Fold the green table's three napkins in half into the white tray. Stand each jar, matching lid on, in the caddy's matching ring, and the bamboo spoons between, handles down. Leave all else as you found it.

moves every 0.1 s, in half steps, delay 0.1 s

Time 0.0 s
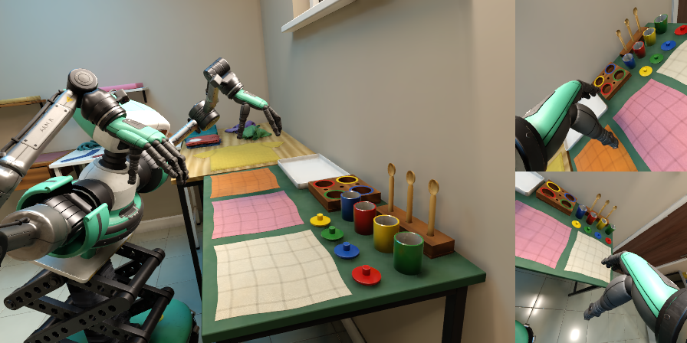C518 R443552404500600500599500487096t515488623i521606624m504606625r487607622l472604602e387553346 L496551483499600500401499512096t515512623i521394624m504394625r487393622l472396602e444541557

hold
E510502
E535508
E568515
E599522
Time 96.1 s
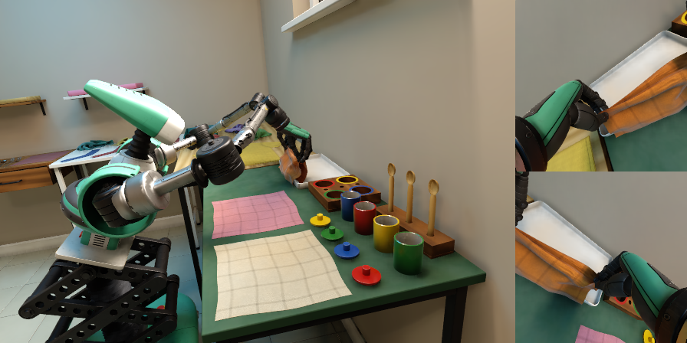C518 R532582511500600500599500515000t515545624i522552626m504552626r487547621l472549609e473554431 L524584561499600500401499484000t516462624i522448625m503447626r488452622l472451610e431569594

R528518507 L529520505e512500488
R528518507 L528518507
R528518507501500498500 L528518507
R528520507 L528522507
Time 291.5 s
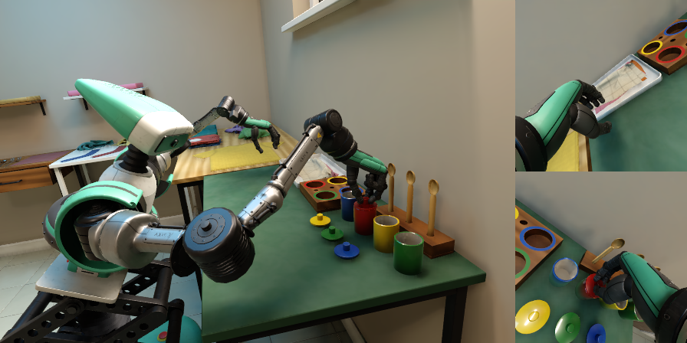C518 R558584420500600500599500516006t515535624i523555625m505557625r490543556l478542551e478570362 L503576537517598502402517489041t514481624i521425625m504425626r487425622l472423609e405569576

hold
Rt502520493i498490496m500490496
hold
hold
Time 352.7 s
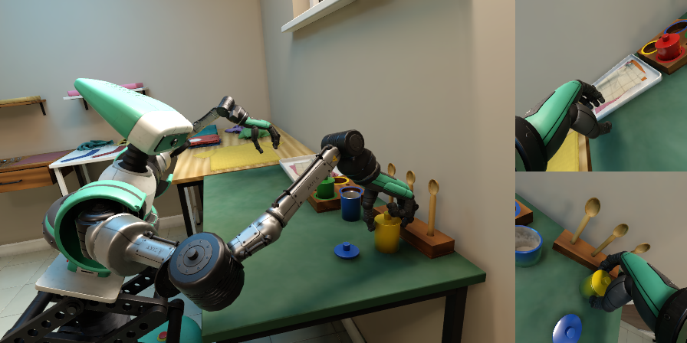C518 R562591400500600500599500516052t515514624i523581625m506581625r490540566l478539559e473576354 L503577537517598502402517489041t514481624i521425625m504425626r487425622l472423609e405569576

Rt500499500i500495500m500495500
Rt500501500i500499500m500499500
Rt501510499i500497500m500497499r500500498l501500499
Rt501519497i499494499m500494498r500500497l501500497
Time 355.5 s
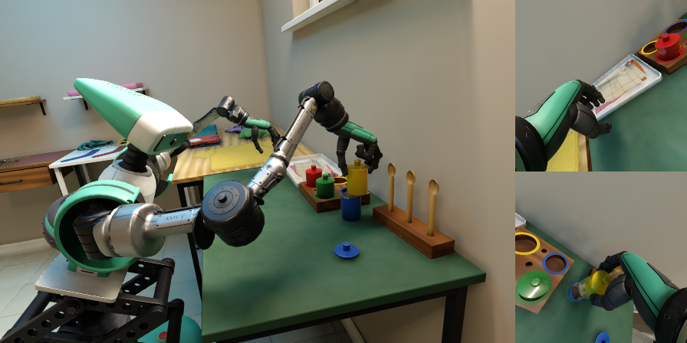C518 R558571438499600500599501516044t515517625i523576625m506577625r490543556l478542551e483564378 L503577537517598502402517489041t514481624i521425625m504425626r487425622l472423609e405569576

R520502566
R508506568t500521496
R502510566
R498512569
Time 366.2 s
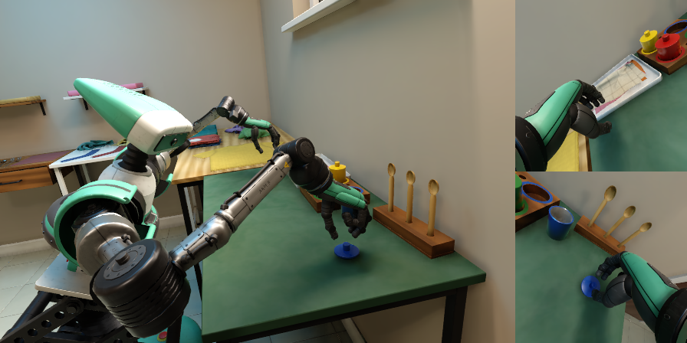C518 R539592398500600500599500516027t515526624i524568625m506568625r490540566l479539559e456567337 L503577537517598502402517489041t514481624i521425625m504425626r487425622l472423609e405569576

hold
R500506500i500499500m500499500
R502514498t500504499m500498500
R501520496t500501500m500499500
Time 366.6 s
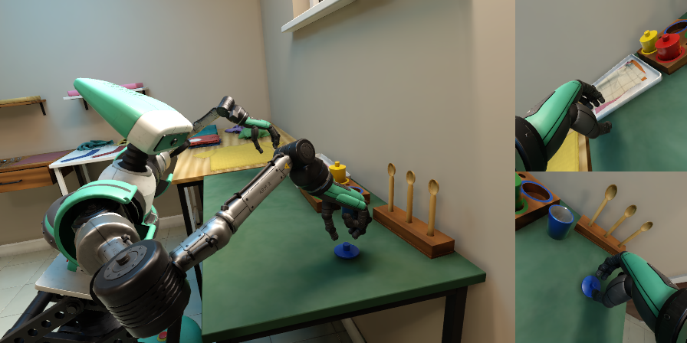C518 R539593398500600500599500516027t515526624i524568625m506568625r490540566l479539559e456567337 L503577537517598502402517489041t514481624i521425625m504425626r487425622l472423609e405569576

R502522498t500504500i500499500m500499500e493498495
R500522500t500499500e495498497
R498516500t500503500i500498500m500498500
R498510500t500501500i500499500
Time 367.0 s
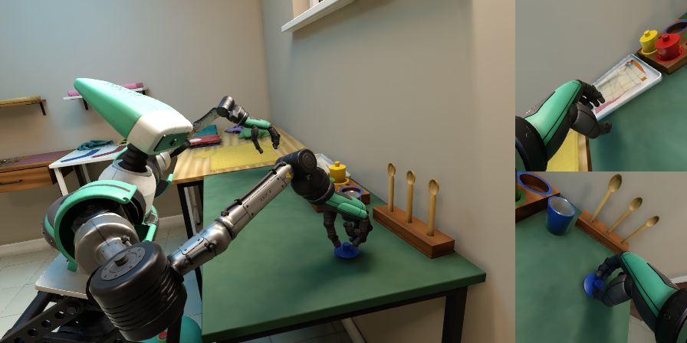C518 R539598397500600500599500516023t515528624i524567625m506566625r490540566l479539559e455568336 L503577537517598502402517489041t514481624i521425625m504425626r487425622l472423609e405569576

R500504500t500501500i500498500m500499500
Rt500506498i500497499m500497499r500500499
Rt500501500i500499500m500498500r500500501
Rm500499500r500501500
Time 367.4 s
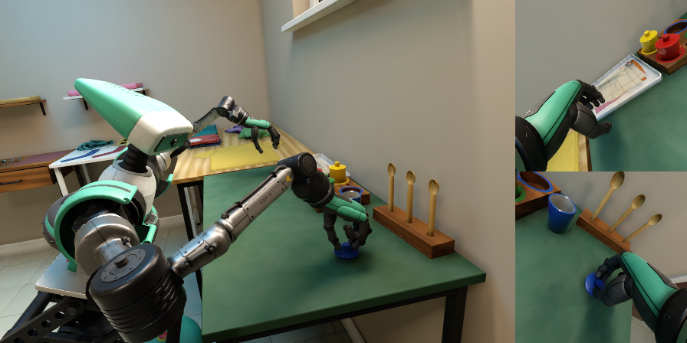C518 R539599397500600500599500516017t515532623i524564625m506564625r490540566l479539559e455568336 L503576537517598502402517489041t514481624i521425625m504425626r487425622l472423609e405569576

Rt500504499i500498500m500498499r500500499l500500499
Rt500502501i500497501m500496501r500500499l500500501
Rt500502501i500496501m500496501r500499500
Rt500501501i500496500m500497501r500500501l500500501
Rt500504500i500494499m500494499
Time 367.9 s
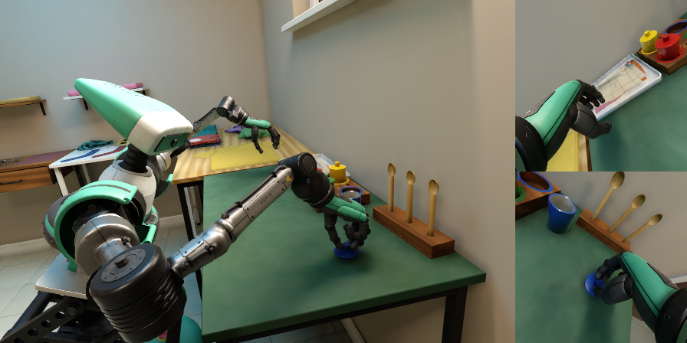C518 R539599397500600500599500516012t515533624i524562626m506560626r490540565l479539560e455568336 L503577537517598502402517489041t514481624i521425625m504425626r487425622l472423609e405569576

Rt500505500i500494500
Rt500502499i500499499m500499499
Rt501510496i499496498m500497498r500500498l500500498
Rt502518493i498493497m500493496r500500497l501500497
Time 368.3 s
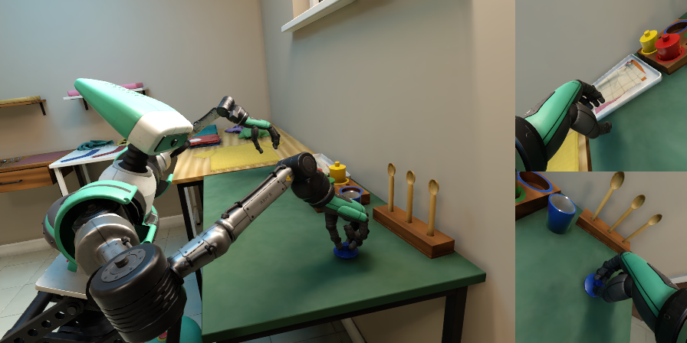C518 R539599397500600500599500516009t515534625i524558626m506558626r490540566l479539560e455568336 L503577537517598502402517489041t514481624i521425625m504425626r487425622l472423609e405569576

Rt502520493i498491497m500491496
Rr500500497l501501497
Rr500500497
Ri498490496m499490495l500500498
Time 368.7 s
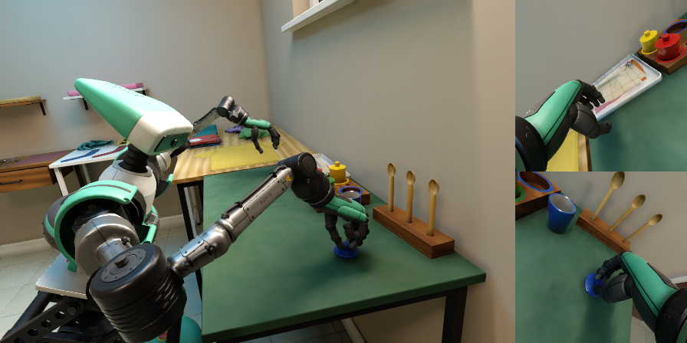C518 R539599397500600500599500516007t516537624i524559625m507558625r490540563l479539557e455568336 L503577537517598502402517489041t514481624i521425625m504425626r487425622l472423609e405569576

Rr500500497l500500498
hold
Rm499491496r500501497l500501498
hold
R498492500i498491497r500501498l500501498
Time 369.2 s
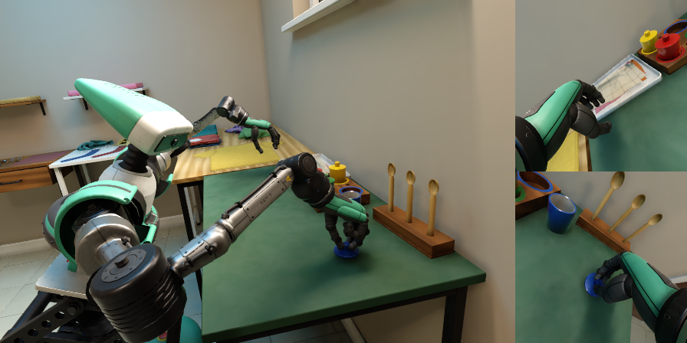C518 R539599397500600500599500516006t515536624i524558625m506558625r490540559l479540554e455568336 L503577537517598502402517489041t514481624i521425625m504425626r487425622l472423609e405569576

R498482500
R499468504
R500456510r499501499l500501499
R504452528
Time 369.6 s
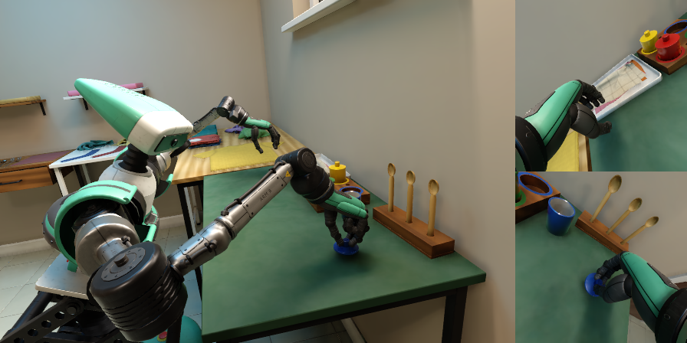C518 R539596398500600500599500516006t515537624i524559625m506558625r491541557l478541552e455567336 L503577537517598502402517489041t514481624i521425625m504425626r487425622l472423609e405569576

R507452545
R511458561i498490496r500502499
R514464567
R516472568
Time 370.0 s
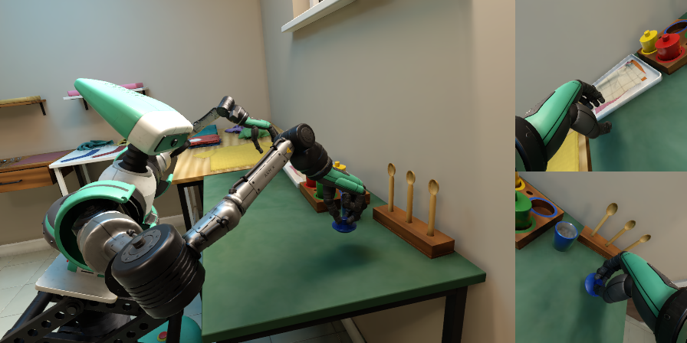C518 R541586406499600500599500516006t515537624i524559625m506558625r490542556l478542551e462564342 L503577537517598502402517489041t514481624i521425625m504425626r487425622l472423609e405569576

R518476566e538476551
R520478566500500498500e534476552
R522480565e532478554
R526488565
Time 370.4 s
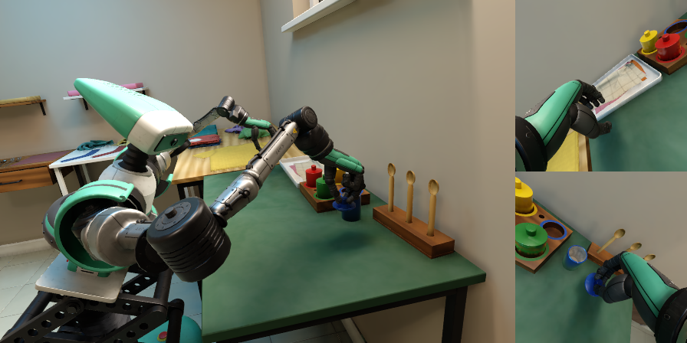C518 R545581421500600500599500516006t515537624i524558625m506558625r490543556l478542551e470559353 L503576537517598502402517489041t514481624i521425625m504425626r487425622l472423609e405568576

R530494562
R529498556
R525504547
R519506532
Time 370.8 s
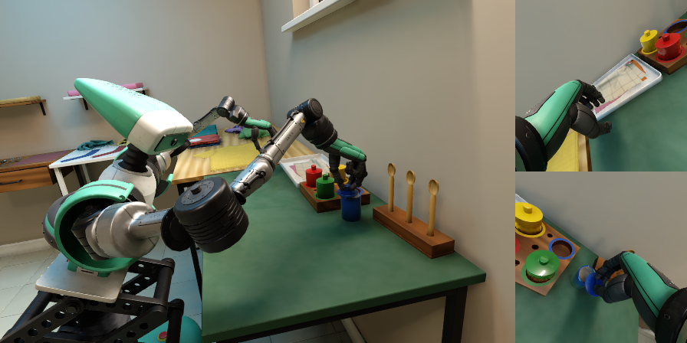C518 R551580434500600500599500516006t515537624i524558625m506558625r490543556l478542551e477556365 L503577537517598502402517489041t514481624i521425625m504425626r487425622l472423609e405569576

R513504518
R505502507
R500500502
Rt501517493
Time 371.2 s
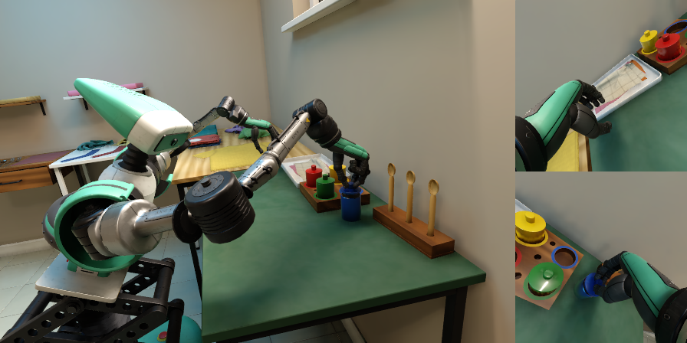C518 R554581438500600500599500516006t515537624i524558625m506558625r490543556l478542551e479557370 L503577537517598502402517489041t514481624i521425625m504425626r487425622l472423609e405569576

hold
hold
R500500498
R500502498
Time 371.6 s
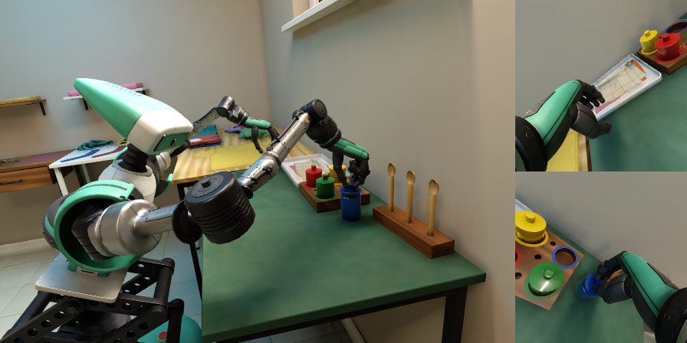C518 R554581439500600500599500516006t515536624i524558625m506558625r490543556l478542551e479557370 L503577537517598502402517489041t514481624i521425625m504425626r487425622l472423609e405569576

R498506500
R498508500
R500510500
R500510498
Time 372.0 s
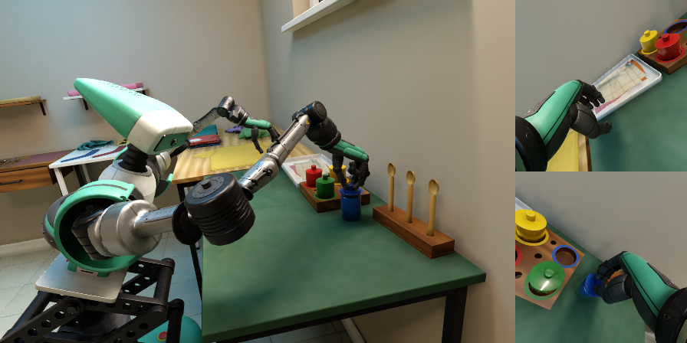C518 R554582439500600500599500516006t515536624i524558625m506558625r490543556l478542551e479557370 L503577537517598502402517489041t514481624i521425625m504425626r487425622l472423609e405569576

R500510498
R500508500
R498506500
R498506500
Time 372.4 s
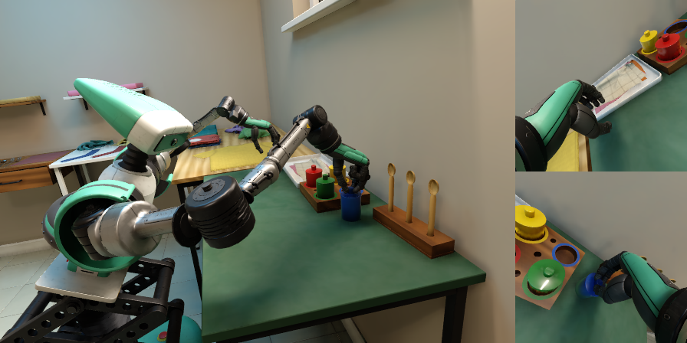C518 R554584438500600500599500516006t515536624i524558625m506558625r490543556l478542551e479558369 L503577537517598502402517489041t514481624i521425625m504425626r487425622l472423609e405569576

R500498500
hold
hold
hold
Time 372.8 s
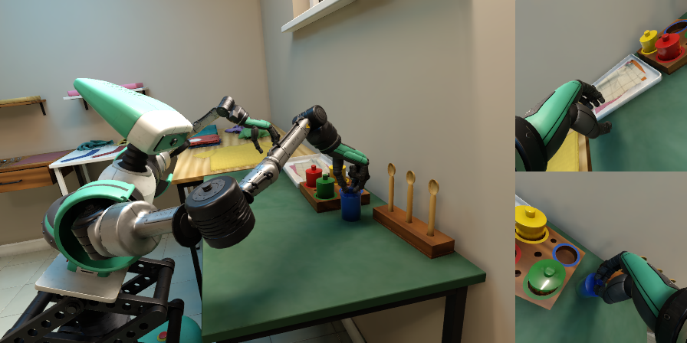C518 R554584438500600500599500516006t515536624i523558625m506558625r490543556l478542551e479558369 L503577537517598502402517489041t514481624i521425625m504425626r487425622l472423609e405569576

hold
hold
R500500500t500512496i499494498m500494498
Rt500504499i500498499m500498499
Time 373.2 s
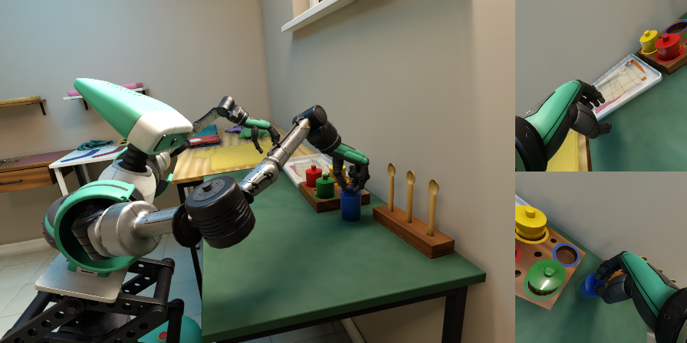C518 R554584438500600500599500516006t515536624i523558625m506558625r490543556l478542551e479558369 L503577537517598502402517489041t514481624i521425625m504425626r487425622l472423609e405569576

Rt500499500i500501500m500501500
Rt500499500i500501500m500501500
Rt500498500i500502500m500502500
Rt500498500i500503500m500503500
